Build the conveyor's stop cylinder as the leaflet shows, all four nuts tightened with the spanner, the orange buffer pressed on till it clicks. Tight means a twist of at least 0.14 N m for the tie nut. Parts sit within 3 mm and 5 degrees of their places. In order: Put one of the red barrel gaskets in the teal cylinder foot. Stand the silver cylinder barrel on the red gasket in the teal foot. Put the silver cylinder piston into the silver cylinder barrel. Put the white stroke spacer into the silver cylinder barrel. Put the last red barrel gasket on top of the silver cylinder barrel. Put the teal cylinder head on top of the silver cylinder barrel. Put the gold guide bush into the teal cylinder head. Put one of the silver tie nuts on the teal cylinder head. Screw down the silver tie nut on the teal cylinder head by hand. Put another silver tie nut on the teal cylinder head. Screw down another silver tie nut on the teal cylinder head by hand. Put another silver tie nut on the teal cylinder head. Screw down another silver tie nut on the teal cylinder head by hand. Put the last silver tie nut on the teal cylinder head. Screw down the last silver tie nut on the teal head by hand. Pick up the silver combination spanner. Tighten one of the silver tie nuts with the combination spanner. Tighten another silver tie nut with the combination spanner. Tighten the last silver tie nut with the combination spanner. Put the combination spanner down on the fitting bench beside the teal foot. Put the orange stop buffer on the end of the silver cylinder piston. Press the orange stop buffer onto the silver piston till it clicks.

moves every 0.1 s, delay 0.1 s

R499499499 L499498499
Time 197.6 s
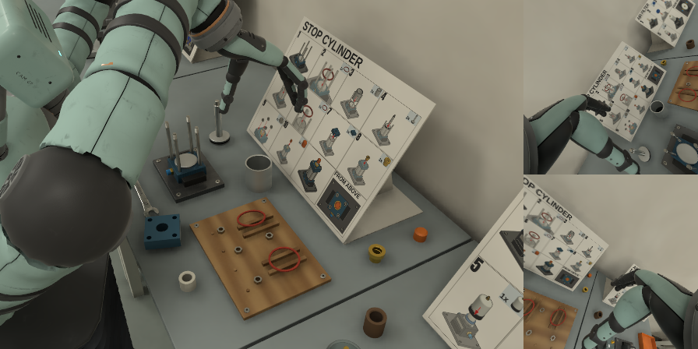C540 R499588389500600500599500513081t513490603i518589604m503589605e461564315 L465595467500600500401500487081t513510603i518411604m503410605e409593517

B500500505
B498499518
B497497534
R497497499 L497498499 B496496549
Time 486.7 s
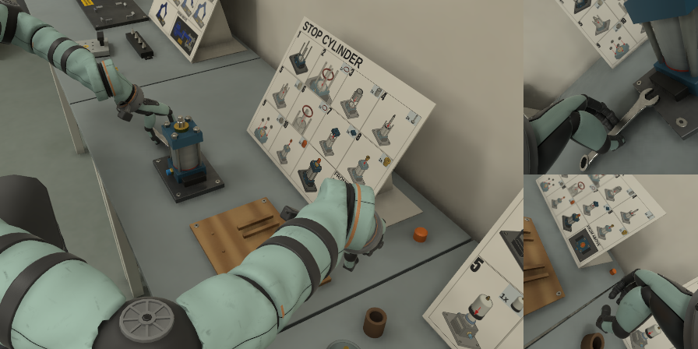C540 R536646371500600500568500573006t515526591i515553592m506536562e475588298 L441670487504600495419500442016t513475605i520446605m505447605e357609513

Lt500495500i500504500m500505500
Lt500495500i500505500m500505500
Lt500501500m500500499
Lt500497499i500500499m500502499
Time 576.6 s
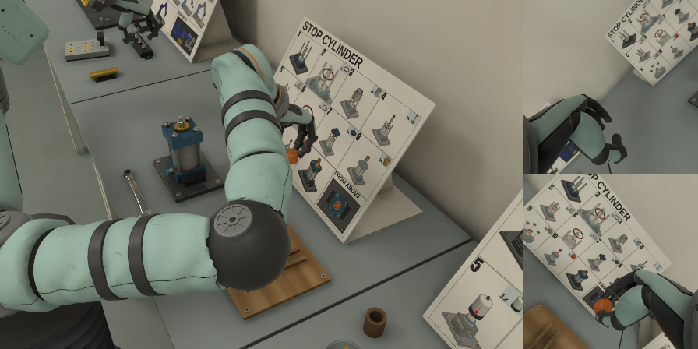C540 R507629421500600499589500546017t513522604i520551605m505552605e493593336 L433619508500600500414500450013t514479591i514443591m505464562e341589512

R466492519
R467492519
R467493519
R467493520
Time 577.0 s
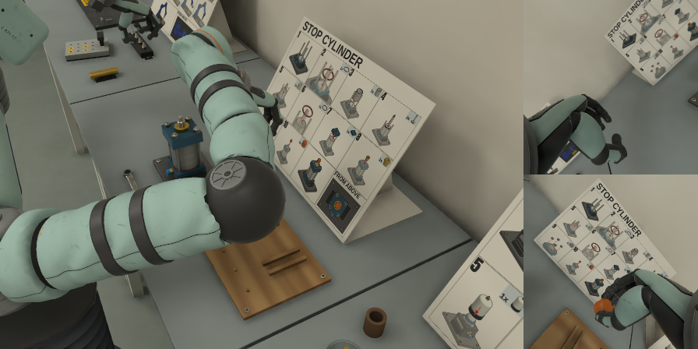C540 R492626430500600499589500546017t513522604i520551605m505552605e492587347 L433619508500600500414500450013t514479591i514443591m505464562e341589512

R467493519
R467493519
R467492519
R467492519
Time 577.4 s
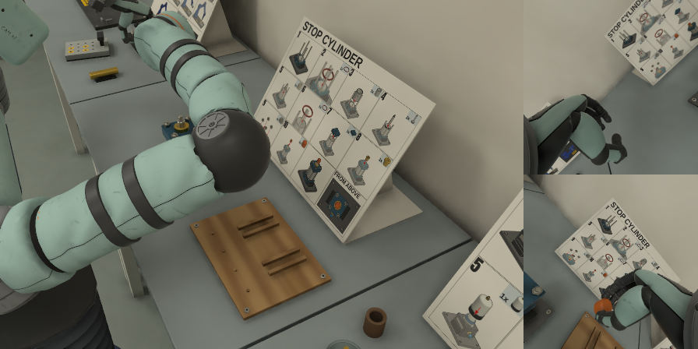C540 R480624439500600499589500546017t513522604i520551605m505552605e487580360 L433619509500600500414500450013t514479591i514443591m505464562e341589512

R467494519
R467496520
R469503522501500500500
R474510523
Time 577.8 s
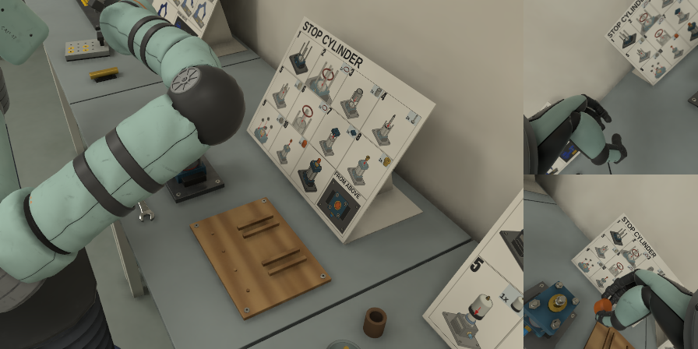C540 R463623450500600499589500546017t513522604i520551605m505552605e479575373 L433619509500600500414500450013t514479591i514443591m505464562e341589512

R482512517
R491510510
R496505504
hold
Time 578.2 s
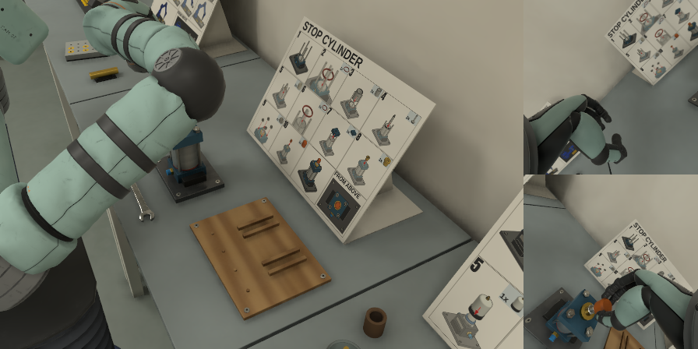C540 R458628456500600500589500546017t513522604i520551605m505552605e476576381 L433619509500600500414500450013t514479591i514443591m505464562e341589512

hold
hold
Rt502509498i499495499
hold
R501499498
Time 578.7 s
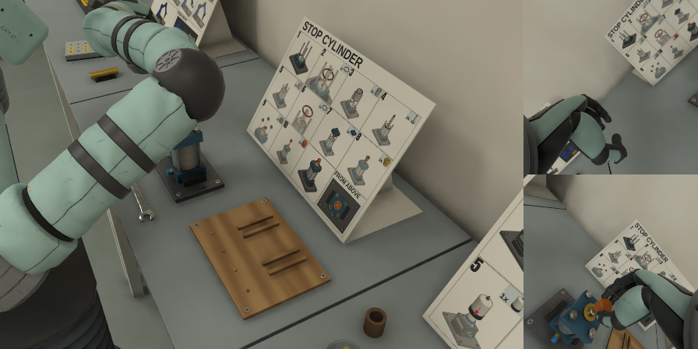C540 R458628456500600500589500546018t513522604i520552606m505552605e476576381 L433619509501600500414500450013t514479591i514443591m505464562e341589512

hold
R501498498
hold
hold
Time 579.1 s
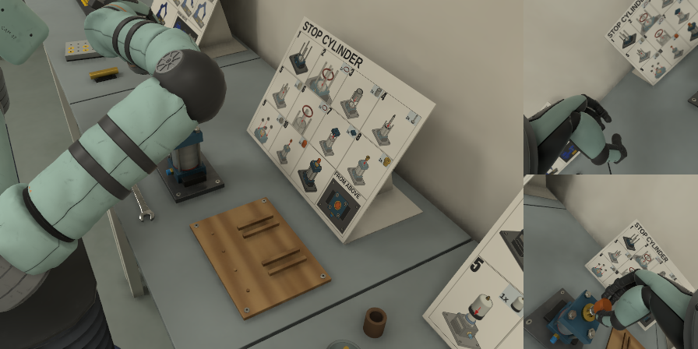C540 R459628456500600500589500546018t513522604i520552606m505552605e476576380 L433619509501600500414500450013t514479591i514443591m505464562e341589512

R499501499502500499500
R500503499503500498500
R500504498503500498500
R500506498503500498500
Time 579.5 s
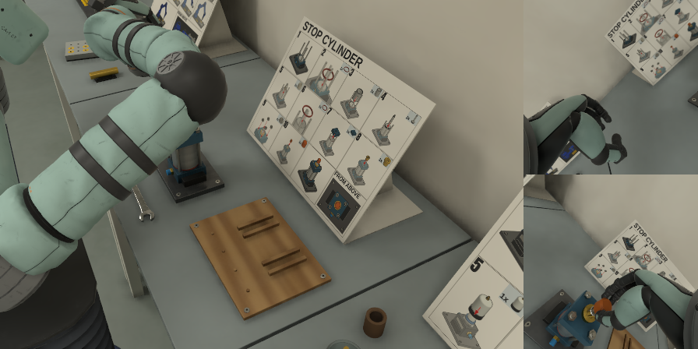C540 R459630456502600503589497546018t513522604i520552606m505552605e477577380 L433619509501600500414500450013t514479591i514443591m505464562e341589512

R500506498
R500505499
R499503499
hold
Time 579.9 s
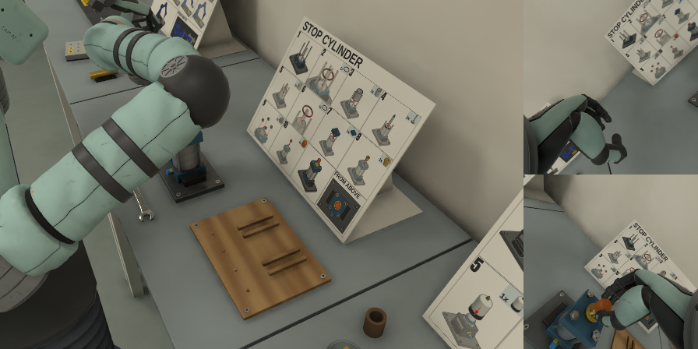C540 R459632456503600505589495546017t513522604i520552606m505552605e477579380 L433619509501600500414500450013t514479591i514443591m505464562e341589512

hold
hold
Rt500505499i499497499m500498499
Rt499500500i500499500m500499500
Rt500499500i500501500m500501500
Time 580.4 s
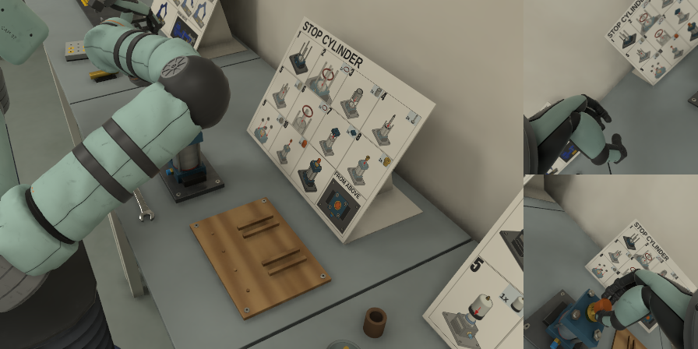C540 R459632456503600505589495546018t513522604i520552606m505552605e477579380 L433619509501600500414500450013t514479591i514443591m505464562e341589512

Rt500498500i500502500m500502500
Rt501498500i500503500m500503500
Rt500497500i500503500m500503500
Rt500493500i500511500m500510500
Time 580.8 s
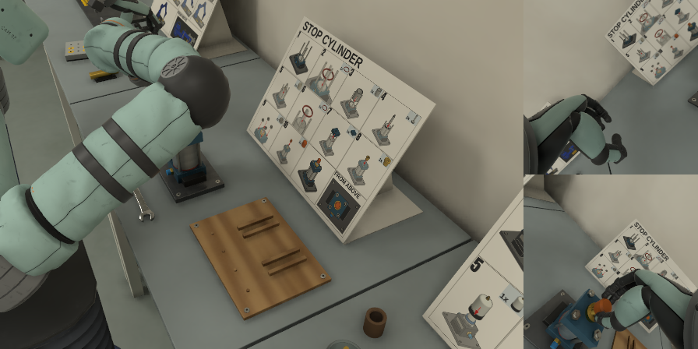C540 R459632456503600505589495546024t513519605i521555606m505555606e477579380 L433619509501600500414500450013t514479591i514443591m505464562e341589512

Rt500495500i500510499
Rt500498500i499507499
hold
hold
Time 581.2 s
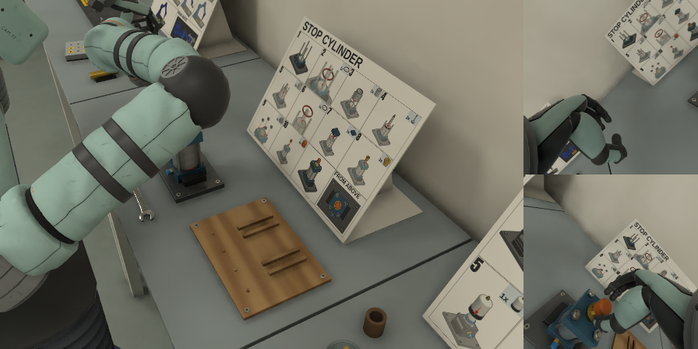C540 R459632456503600505589495546037t513515605i520564605m505564606e477579380 L433619509501600500414500450013t514479591i514443591m505464562e341589512

hold
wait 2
R500495498
R500491498e501502500
R499488498498500501500
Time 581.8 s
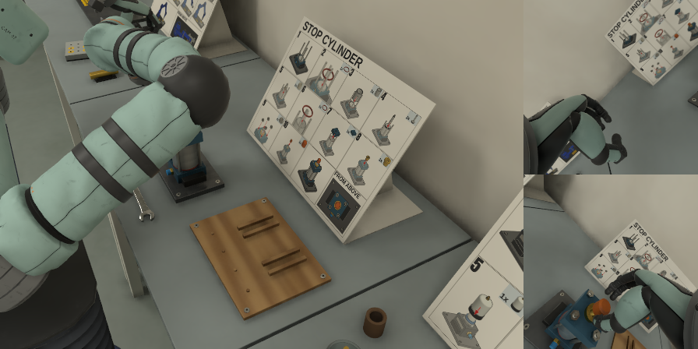C540 R459631456503600505589495546036t513515605i520564605m505564606e477578380 L433619509501600500414500450013t514479591i514443591m505464562e341589512

R499486498497500502500
R499488498497500502500
R499492498498500502500
hold
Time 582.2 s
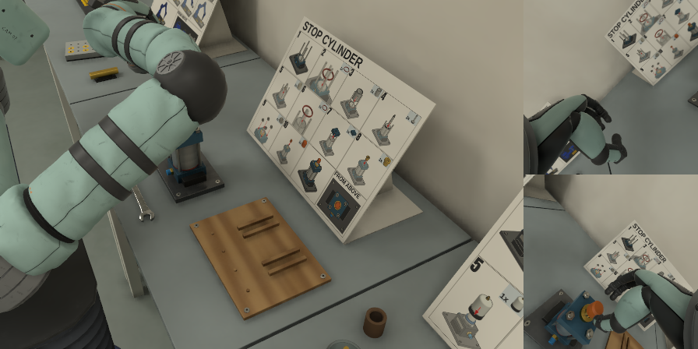C540 R459626455500600500589500546036t513515605i520564605m505564606e476576380 L433619509501600500414500450013t514479591i514443591m505464562e341589512

hold
hold
Rt503502500i501503500
Rt524514498i502517499m500510502
Rt541532488i502535493m500528501
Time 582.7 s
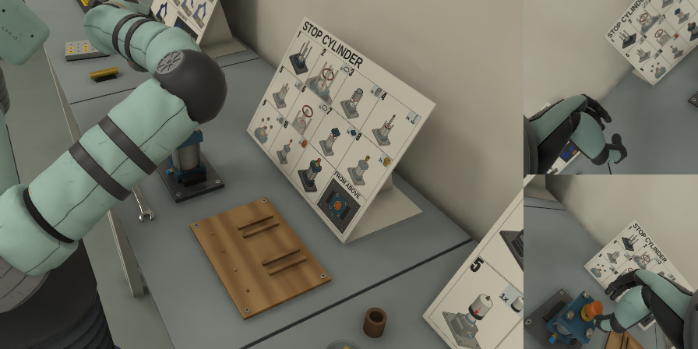C540 R459626455500600500589500546037t519518605i520568605m505566606e476576380 L433619509501600500414500450013t514479591i514443591m505464562e341589512

Rt541548474i502546482m499548492
Rt519556463i501540478m499550482
Rt492548466i500521485m499532484
Rt486528480i500509491m499515490
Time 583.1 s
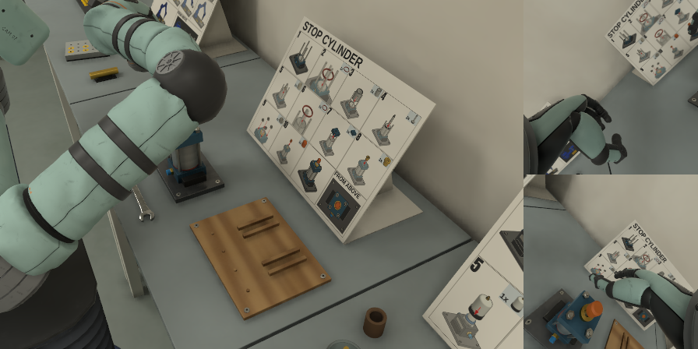C540 R459626455500600500589500546030t559575570i522617586m504620594e476576380 L433619509501600500414500450013t514479591i514443591m505464562e341589512

Rt493509494i499499501m499503498
Rt498496503i495482514m499482510
Rt496483510i491453524m499443512
Rt486472510i494432518m501419484
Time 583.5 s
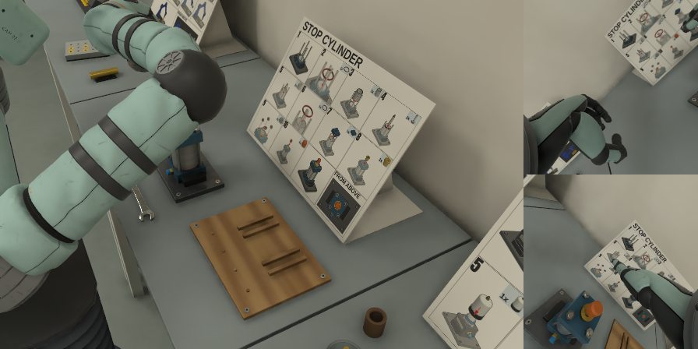C540 R459626455500600500589500546008t548581568i517601598m503602603e476576380 L433619509501600500414500450013t514479591i514443591m505464562e341589512

Rt476463503i497442507m502434462
Rt475466497m502467461
Rt481476494m501493479
Rt491489496m500499493
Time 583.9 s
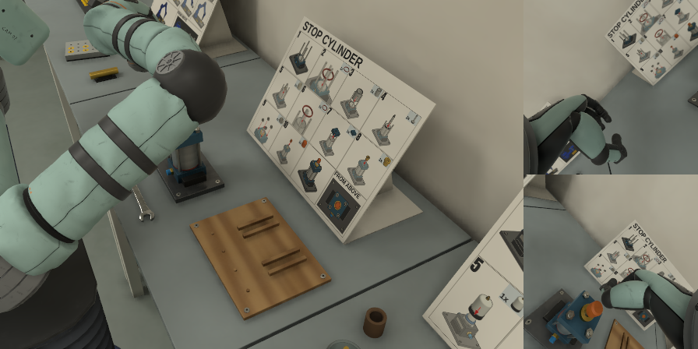C540 R459626455500600500589500546000t523542570i514544606m505537565e476576380 L433619509501600500414500450013t514479591i514443591m505464562e341589512

Rt496496498i500496499m500500497
R499500498t498498499i500498500
R499504498i500498500
R500506499500500499500i500498500
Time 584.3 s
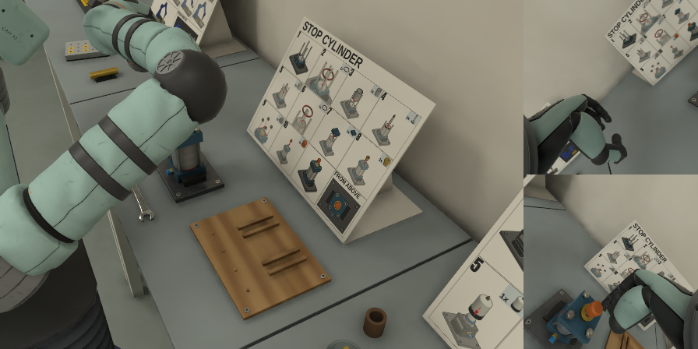C540 R459628455500600500589500546000t518538568i514542605m505537562e476577380 L433619509501600500414500450013t514479591i514443591m505464562e341589512

R500505499
R499504498
R499504498
R499504499
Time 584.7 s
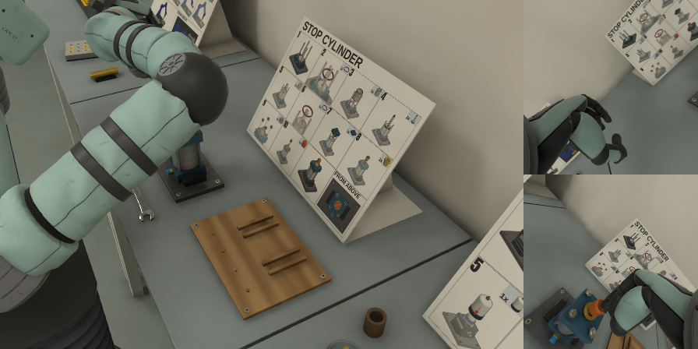C540 R459630455501600500589499546000t518537568i515539604m505537562e477578380 L433619509501600500414500450013t514479591i514443591m505464562e341589512

R499505499
Ri500502501
hold
hold
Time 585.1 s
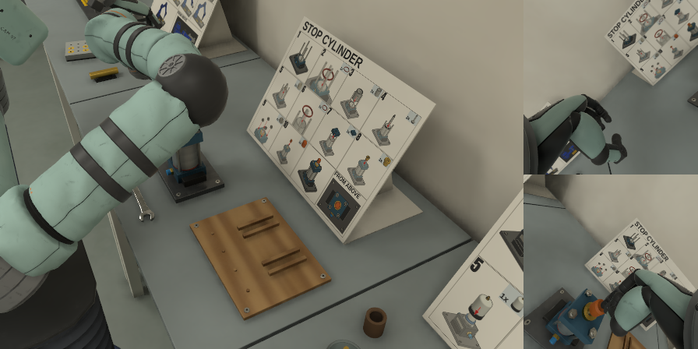C540 R459630455501600501589499546000t518537568i515538604m505537562e477578380 L433619508501600500414500450013t514479591i514443591m505464562e341589512

R499498498i499503501
R499491498
R500479497
R502470492i500499500
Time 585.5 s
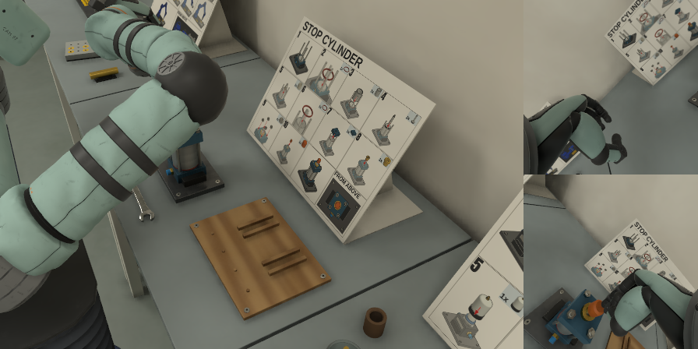C540 R459626455500600500589500546000t518537568i514541605m505537562e476575379 L433619509500600500414500450013t514479591i514443591m505464562e341589512

R510473477i500499500
R519481463e517496463
R524488456e520501456
R526493453e519505453
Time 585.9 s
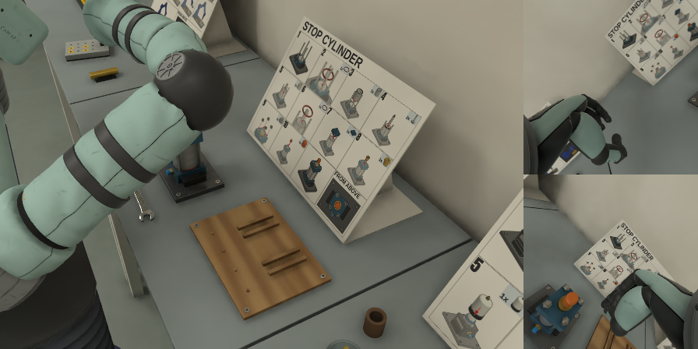C540 R466617441500600501589499546000t518537568i515540604m505537562e481572364 L433619508501600500414501450013t514479591i514443591m505464562e341589512

R526495452
R525496452
R525495452
R526495452
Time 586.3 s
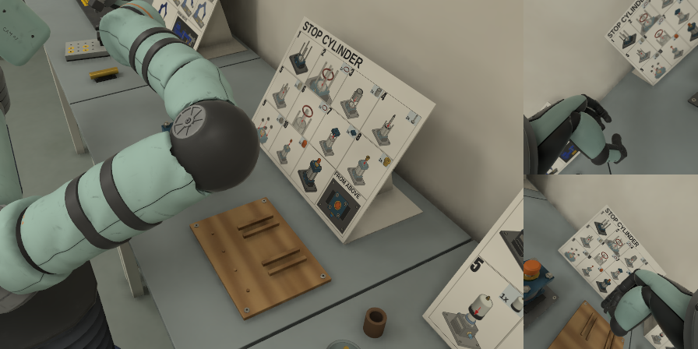C540 R478616421501600501589499546000t518537568i515540604m505537562e486575340 L433619509501600500414500450013t514479591i514443591m505464562e341589512

R526496452
R526496452
R525495453
R525496453
